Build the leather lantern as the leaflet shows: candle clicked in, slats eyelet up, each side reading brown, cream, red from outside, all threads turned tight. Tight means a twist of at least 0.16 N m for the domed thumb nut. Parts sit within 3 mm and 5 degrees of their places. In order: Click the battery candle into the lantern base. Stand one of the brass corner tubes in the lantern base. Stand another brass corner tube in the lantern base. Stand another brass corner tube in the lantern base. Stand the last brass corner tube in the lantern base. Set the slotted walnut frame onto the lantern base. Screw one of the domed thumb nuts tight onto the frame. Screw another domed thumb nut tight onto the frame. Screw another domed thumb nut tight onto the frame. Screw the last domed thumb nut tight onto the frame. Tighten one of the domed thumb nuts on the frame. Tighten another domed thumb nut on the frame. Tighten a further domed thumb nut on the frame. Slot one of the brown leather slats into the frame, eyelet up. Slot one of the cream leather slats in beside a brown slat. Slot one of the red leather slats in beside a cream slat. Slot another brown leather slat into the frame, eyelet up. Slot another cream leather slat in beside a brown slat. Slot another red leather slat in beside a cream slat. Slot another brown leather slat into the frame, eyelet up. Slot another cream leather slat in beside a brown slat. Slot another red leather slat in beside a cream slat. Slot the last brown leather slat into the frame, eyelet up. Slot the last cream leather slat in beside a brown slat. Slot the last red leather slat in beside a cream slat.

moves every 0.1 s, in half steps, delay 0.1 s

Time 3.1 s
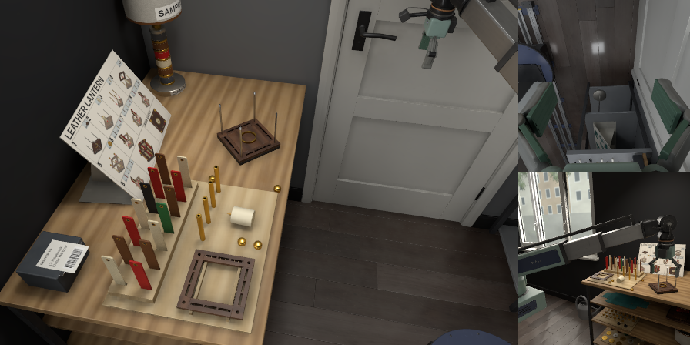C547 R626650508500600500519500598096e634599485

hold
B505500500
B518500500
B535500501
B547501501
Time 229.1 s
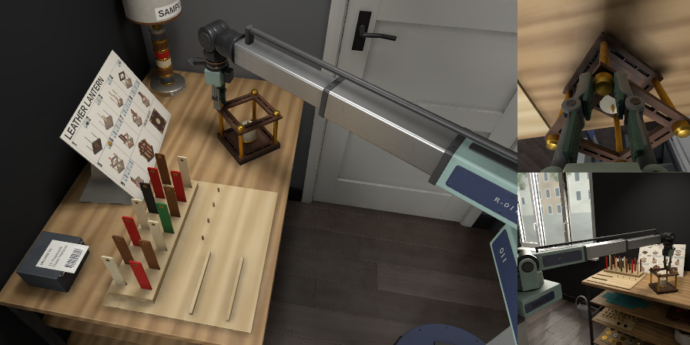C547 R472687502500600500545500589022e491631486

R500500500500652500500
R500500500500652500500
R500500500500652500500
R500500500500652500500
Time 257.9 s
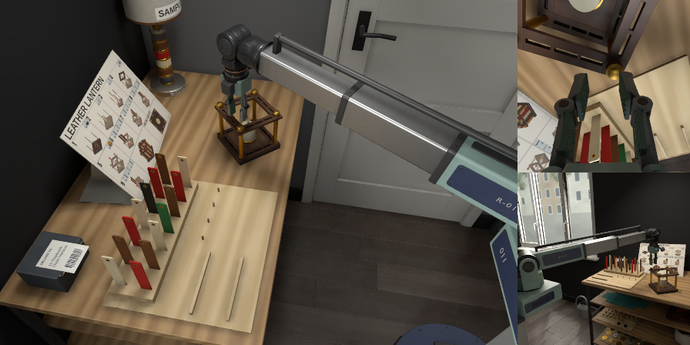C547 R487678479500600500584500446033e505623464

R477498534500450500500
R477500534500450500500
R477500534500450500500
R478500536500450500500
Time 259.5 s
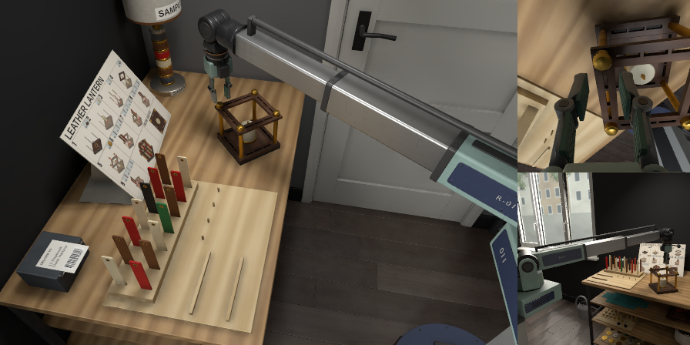C547 R473681501500600500586500551033e491627485

R498542504
R500522500
R500508500
hold
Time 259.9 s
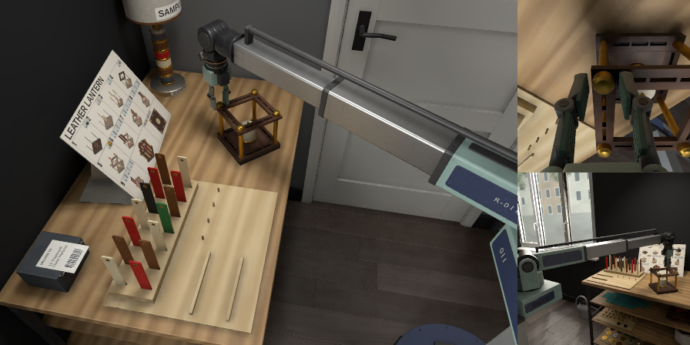C547 R472688502500600500583500556033e491632486

hold
hold
R500500500500500500479
hold
hold
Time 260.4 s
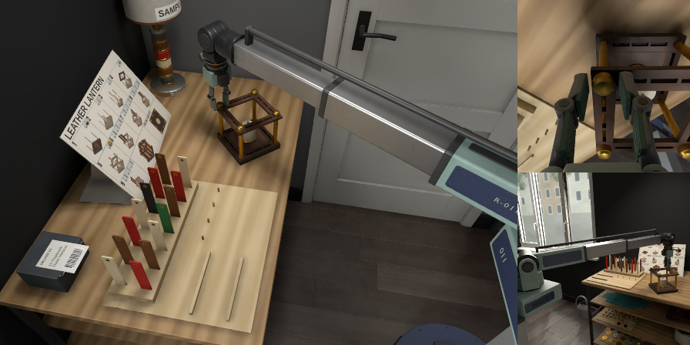C547 R472688502500600500583500556032e491632486

hold
hold
hold
R500500500500524500500
R500500500500568500500
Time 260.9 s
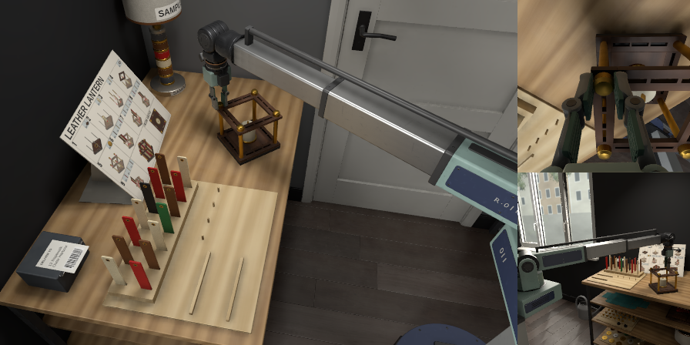C547 R472688502500600500583500556021e491632486

R500500500500612500500
R500500500500640500500
R500500500500650500500
R500500500500652500500
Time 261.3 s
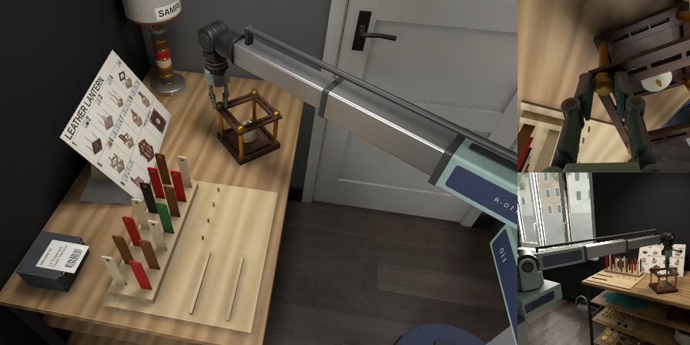C547 R472688502500600500599500512022e491632486

R500500500500628500500
R500500500500584500500
hold
hold
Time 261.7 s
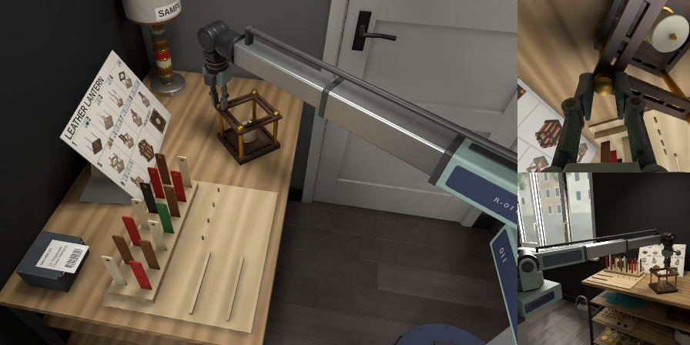C547 R472688502500600500583500445022e491632486

hold
hold
R500500500500502500511
hold
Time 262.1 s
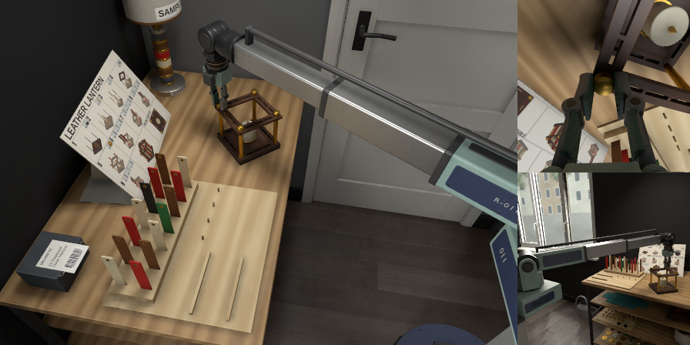C547 R472688502500600500580500440022e491632486

hold
hold
hold
hold
R499476498
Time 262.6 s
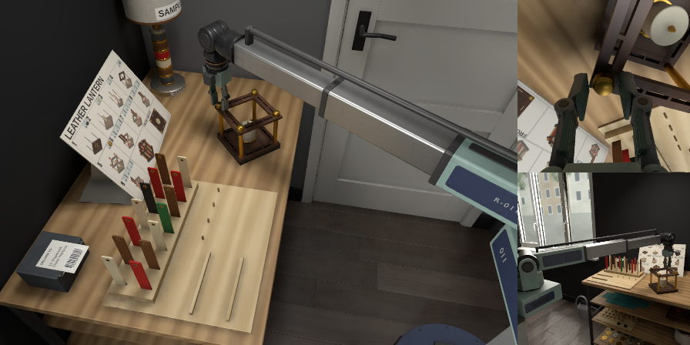C547 R472688502500600500579500439033e491632486

R497452495500496500489
R490436480500482500500
R480440465500466500500
R472458454500454500500
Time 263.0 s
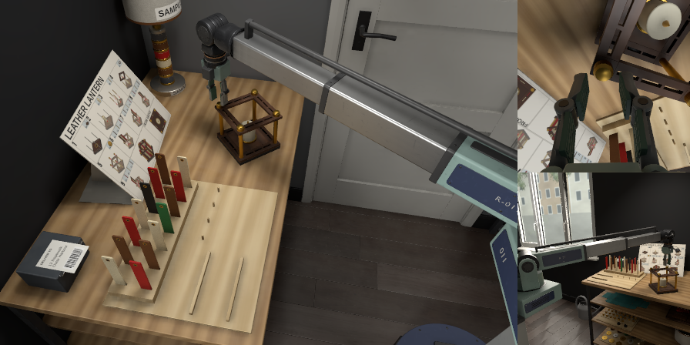C547 R471681501500600500582500443033e490627485

R467476450500450500500
R466488448500448500500
R465494446500446500500
R467496445500446500500
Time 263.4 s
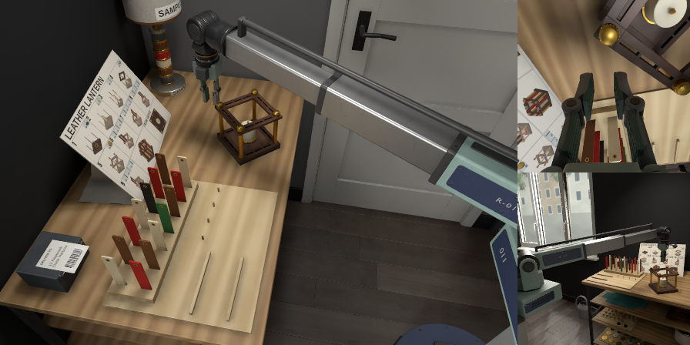C547 R466677493500600500595500467022e486622478

R467496445500446500500
R466496443500448500500
R465498446500448500500
R465498446500448500500
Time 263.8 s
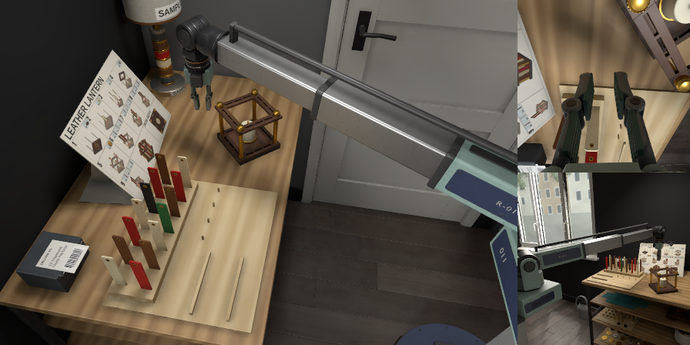C547 R460676484500600500600500497022e481621470

R465498446500448500500
R467498445500448500500
R467498445500448500500
R467498445500446500500
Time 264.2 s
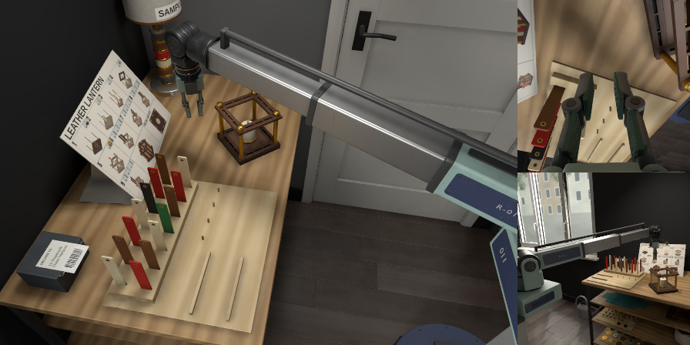C547 R455676475500600500597500526022e476621462

R465498446500446500500
R467498445498446501500
R467498445498448501500
R468498447500448500500
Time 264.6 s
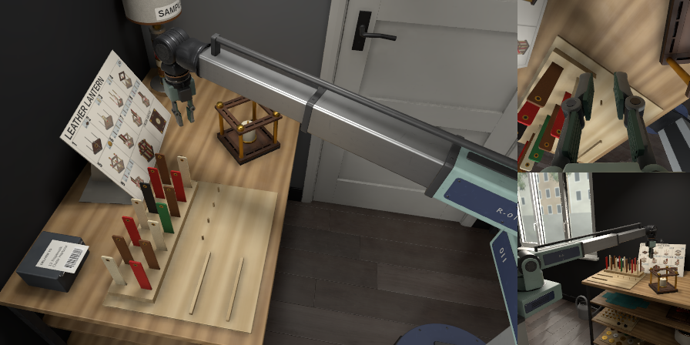C547 R449676466500600500585500553022e471621454

R465496446500448500500
R464498445500448500500
R465498446500448500500
R468498447500448500500
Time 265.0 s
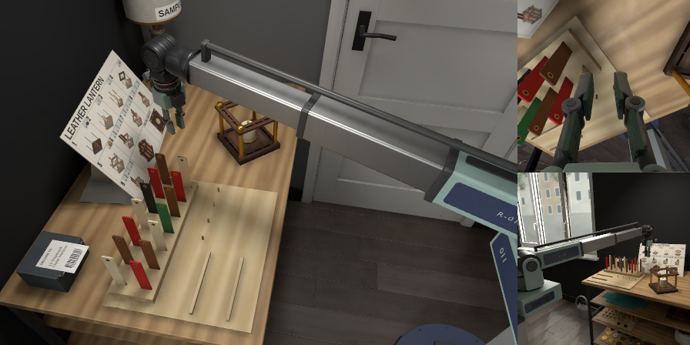C547 R444675458500600500566500575022e466620447

R467498445500446500500
R467502445500446500500
R468510447500448500500
R469530449500452500500
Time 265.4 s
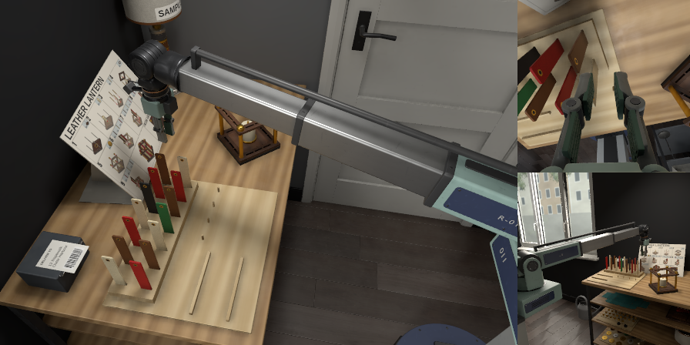C547 R438675448500600500537500593022e460621437

R472552456500456500500
R480566470498470501500
R489568483
R497548495
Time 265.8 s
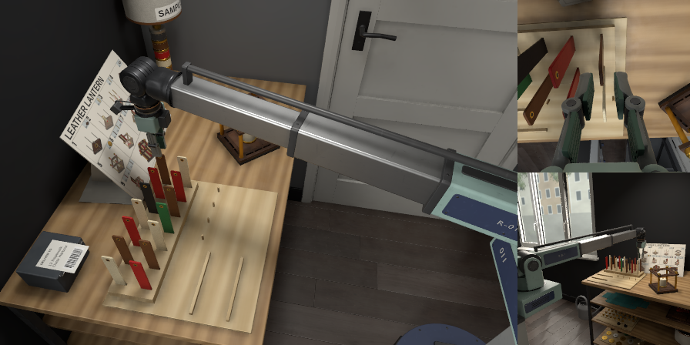C547 R434684442500600500519500598022e457629432

R499526498500498500500
hold
R500502500
hold
